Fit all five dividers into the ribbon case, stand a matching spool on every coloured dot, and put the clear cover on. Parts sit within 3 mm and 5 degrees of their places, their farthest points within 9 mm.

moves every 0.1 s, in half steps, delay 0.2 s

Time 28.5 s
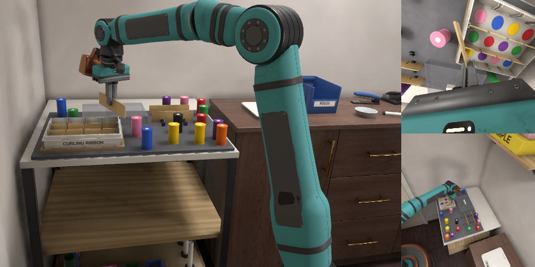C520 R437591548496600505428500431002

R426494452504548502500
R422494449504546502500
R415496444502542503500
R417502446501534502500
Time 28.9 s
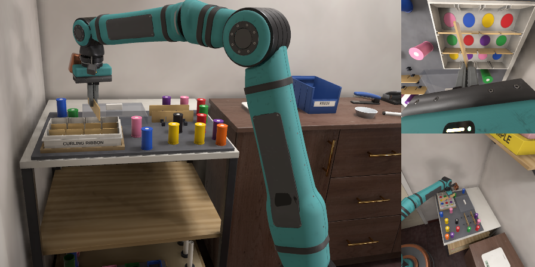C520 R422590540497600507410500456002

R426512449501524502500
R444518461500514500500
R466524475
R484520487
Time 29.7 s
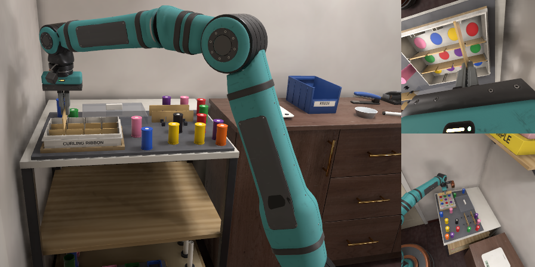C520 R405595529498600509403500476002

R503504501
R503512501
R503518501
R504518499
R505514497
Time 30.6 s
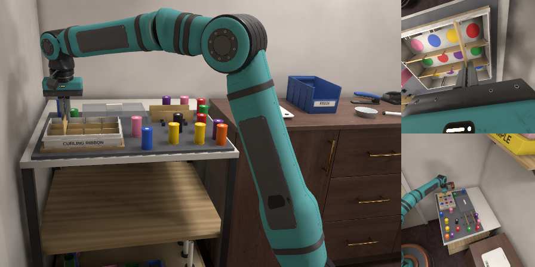C520 R405599529498600509403500476002

R502540503488500496500
R502540503
R504540502
R503532501
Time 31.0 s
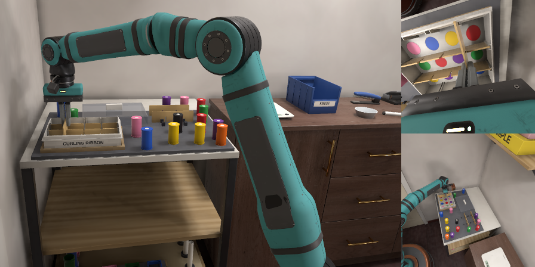C520 R405605529500600501403500476002

R502524499
R502512499
hold
hold
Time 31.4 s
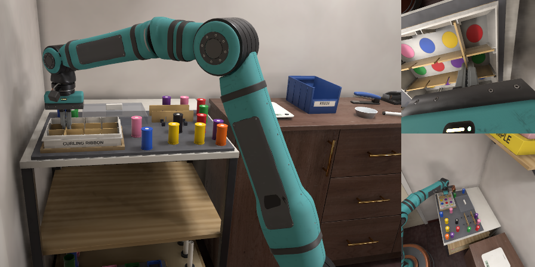C520 R405611529500600500403500476002

R502496499
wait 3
R503498501500500500518
hold
hold
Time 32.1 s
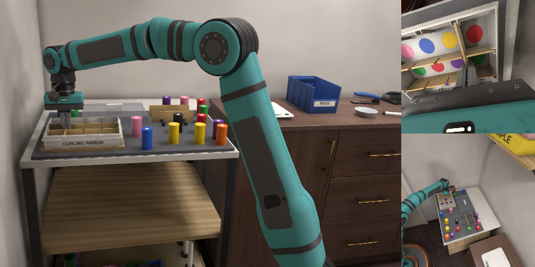C520 R405611529500600500403500476002

hold
R502494499
R502480499
R502460499
R507430503501502502500
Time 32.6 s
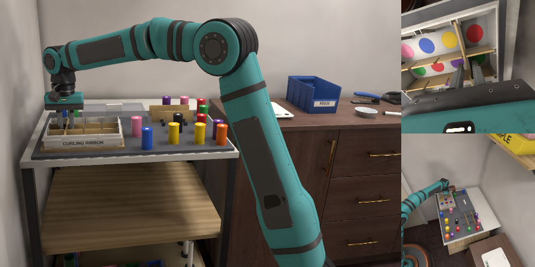C520 R405611529500600500403500476020

R516410509
R542416529500512500500
R572440552500522500500
R591470566500534500500
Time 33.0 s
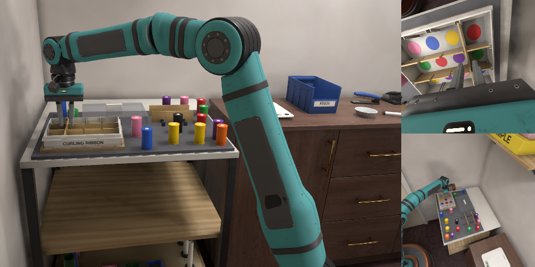C520 R406602530500600500403500476020

R592486568500542500500
R586496562500548500500
R580498557500550500500
R579498555500550500500
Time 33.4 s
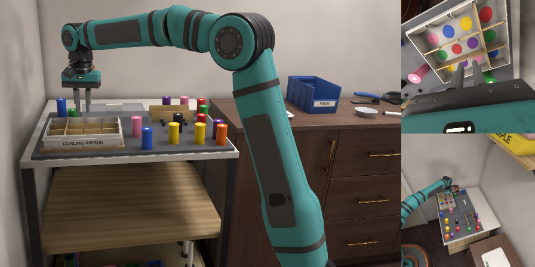C520 R418595539500600500400500492020

R577500556500550500500
R577500556502550499500
R577500556502550499500
R576498554502550499500
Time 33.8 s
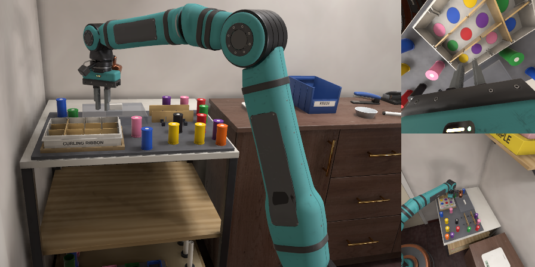C520 R431595548499600500402499521020

R576498554500550500500
R577500556500550500500
R577500556500550500500
R577500556500550500500
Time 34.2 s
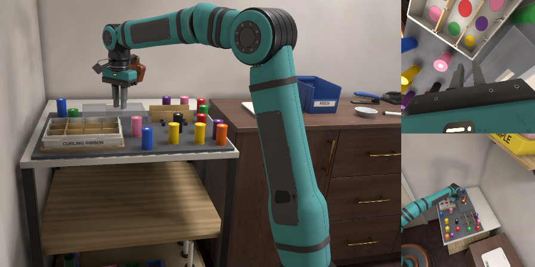C520 R444596557500600500413500548020

R576498554502550499500
R576498554502550499500
R578500553502550499500
R579500555500550500500
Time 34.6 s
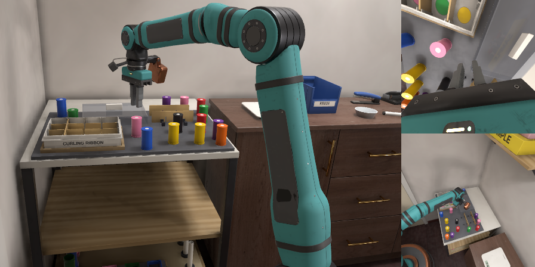C520 R456596566499600500430500572020

R579500555499550498500
R582502560499548498500
R589506565500544500500
R583514562500534500500
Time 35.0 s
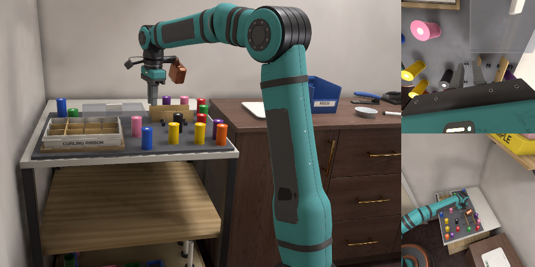C520 R469596575500600500454500589020

R575522553500522500500
R552528537502512499500
R532530522
R516522509
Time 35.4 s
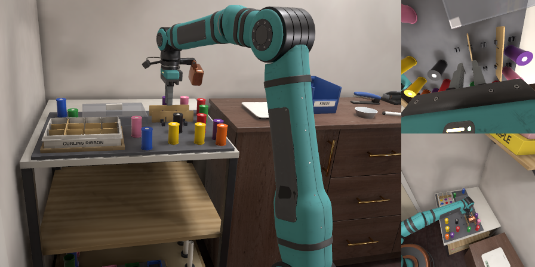C520 R483599585500600500474500596020

hold
hold
hold
hold
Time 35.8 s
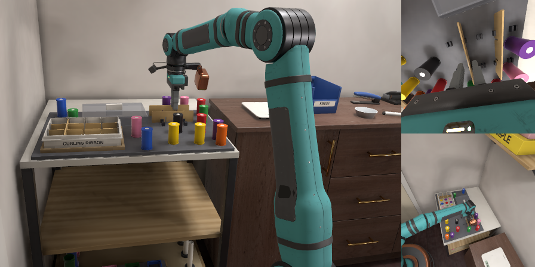C520 R487603588500600500476500597020

R500510500
R500522500
R499534498
R499538498
R499534498
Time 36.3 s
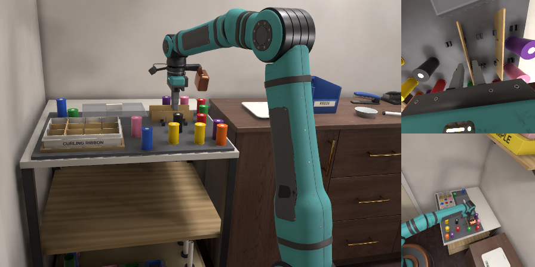C520 R487605588500600500476500597020

R502526499
R502516499
hold
hold
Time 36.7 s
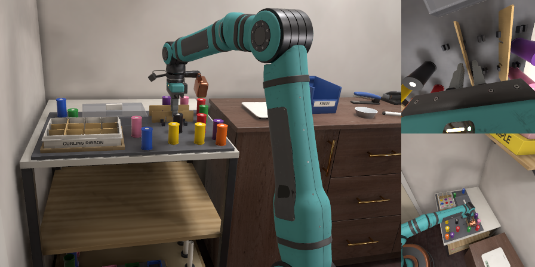C520 R487611588500600500476500597020

hold
hold
R502496499500500500480
hold
hold
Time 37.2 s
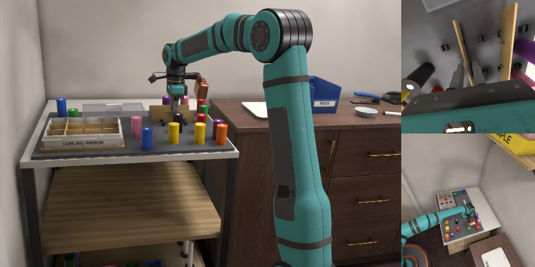C520 R487612588500600500476500597020

hold
R499488498
R499468498
R495442493500498500500
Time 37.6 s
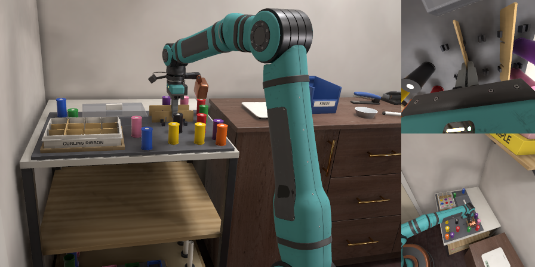C520 R487612588500600500476500597002

R485418486500494500500
R471414472500484500500
R451420456499470498500
R440440444501460497500
